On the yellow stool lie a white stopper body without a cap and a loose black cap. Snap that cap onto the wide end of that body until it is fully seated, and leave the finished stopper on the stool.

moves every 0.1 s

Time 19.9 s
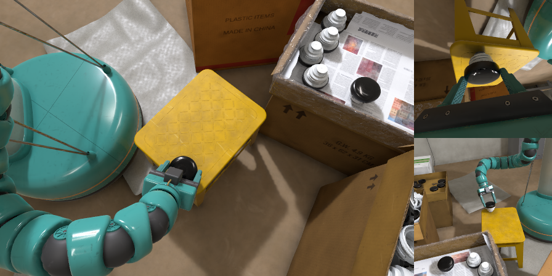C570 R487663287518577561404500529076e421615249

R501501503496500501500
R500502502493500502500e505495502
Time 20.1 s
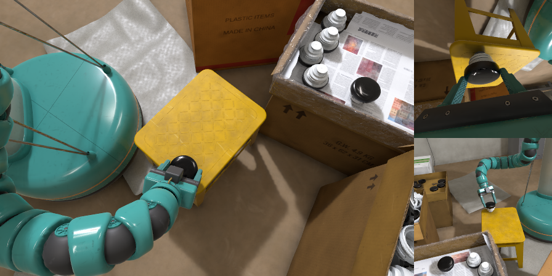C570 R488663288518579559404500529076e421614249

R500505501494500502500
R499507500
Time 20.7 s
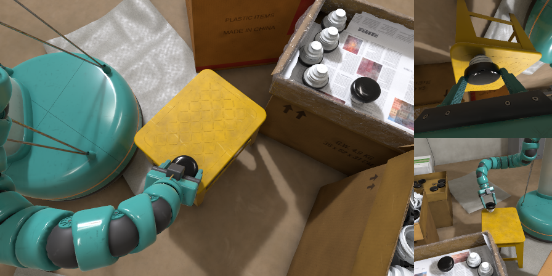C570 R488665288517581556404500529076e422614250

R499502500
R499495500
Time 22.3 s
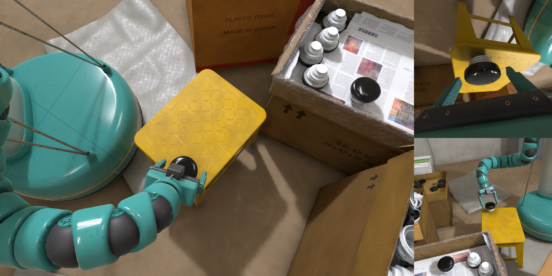C570 R487665288516582554404500529100e422613249

hold
R500500501502500499500
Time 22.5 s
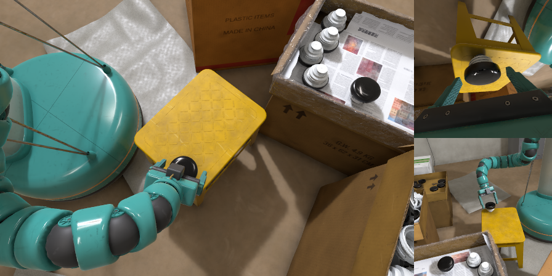C570 R487665288516582554404500529100e422613249

R500501501509504496500
R500503502518508494500e479529508
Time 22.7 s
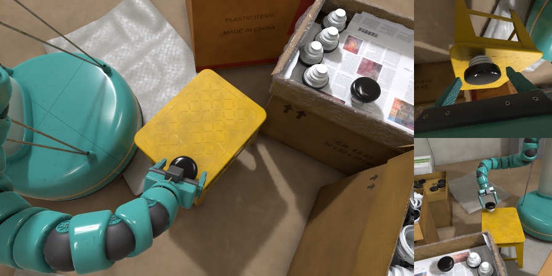C570 R488665288519579559405500531100e420615250

R500505502524511491500
R500505501527512488500
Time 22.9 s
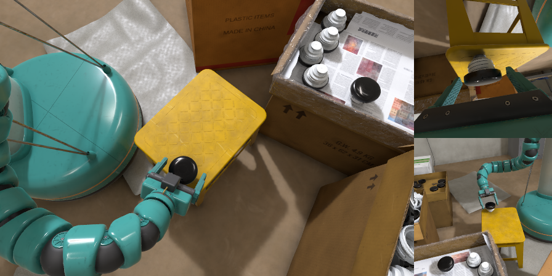C570 R488667288532562572408500540100e415623252

R500504500526512487500
R501504500525512486500
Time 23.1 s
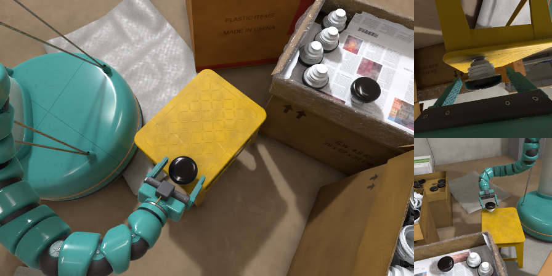C570 R488667288541547578411500546100e410632257

R502503501525512485500
R502502501525512484500
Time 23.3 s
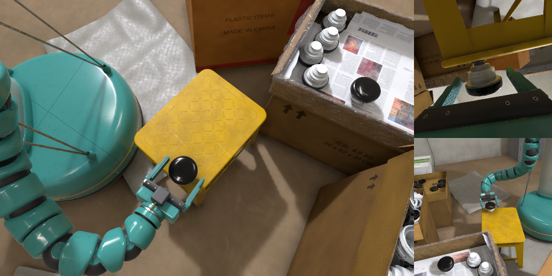C570 R488668288554521581417500556100e407640262

R502501501523512483500
R502501502522512482494
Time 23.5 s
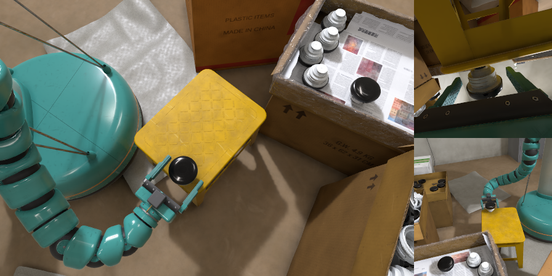C570 R489668288563500578422500563100e407647267

R502503502519509484500
R500504501515505487460
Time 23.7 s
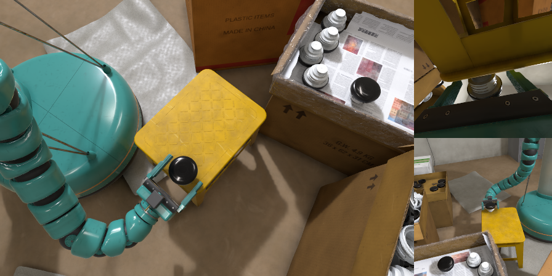C570 R489669289566485574426500567100e409653271

R501502500508503492460
R501499501502501497460
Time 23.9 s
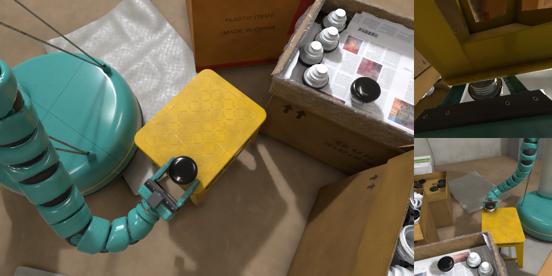C570 R489670289567475570427500569068e411655272

R500499501499500500460
R499500500499499501460
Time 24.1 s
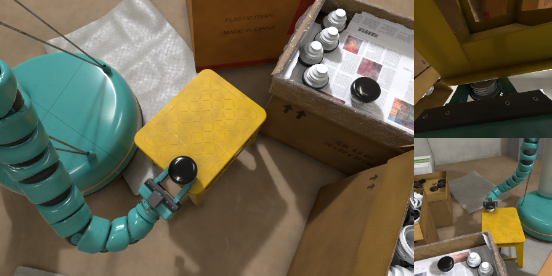C570 R489670289567475571427500569055e411655272

R500500500500499501490
R500499500500500500490
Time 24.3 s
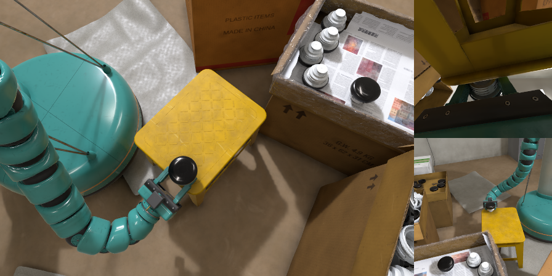C570 R489670289566476571427500568055e411654271

R500492500499500501490
R500485500498500502500
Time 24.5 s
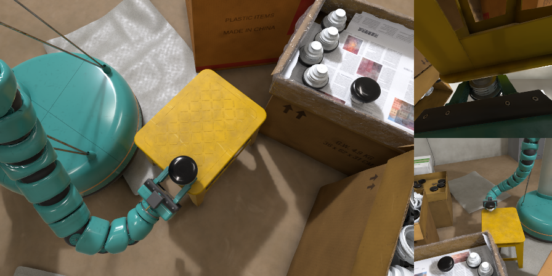C570 R489669289566477571427500568055e411654272

R499485501498500502500
R500489500
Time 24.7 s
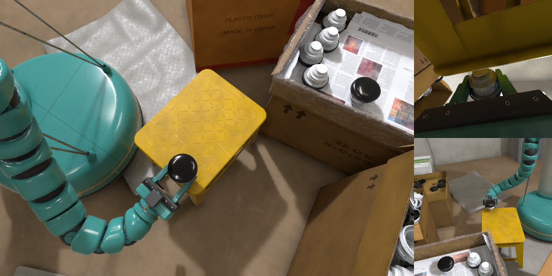C570 R489665289567479572427500568055e408653273

R500495500
hold
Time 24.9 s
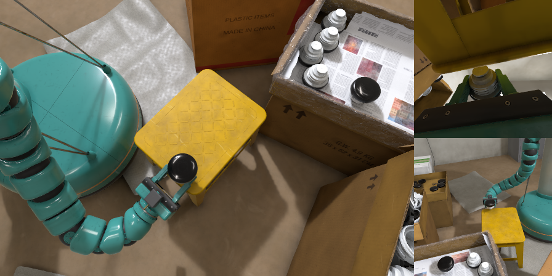C570 R489664289567479571427500568055e408653273

hold
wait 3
R500491500491502494500
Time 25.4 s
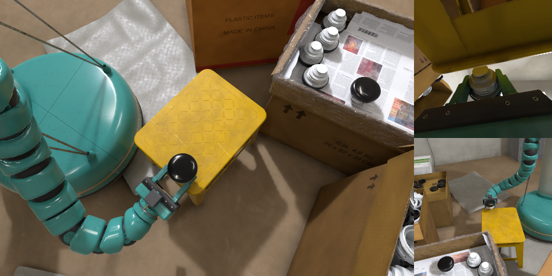C570 R489664289567479571427500568055e408653273

R500484501482504488500
R502483503475504481500
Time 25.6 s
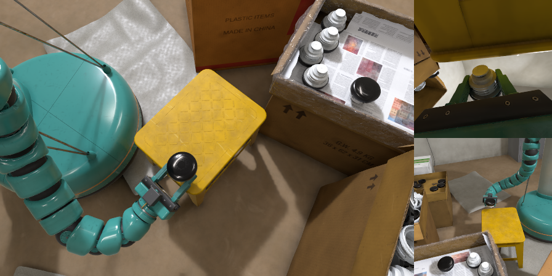C570 R489662289567482572429510569055e406652274

R505486504471503476500
R507490505470502473500e503493494
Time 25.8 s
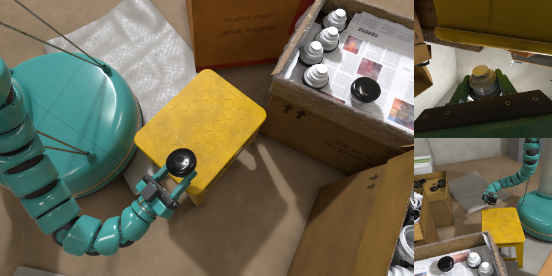C570 R490658290566487574436541565055e405650274

R507492506470502472500
R508493506470501472500
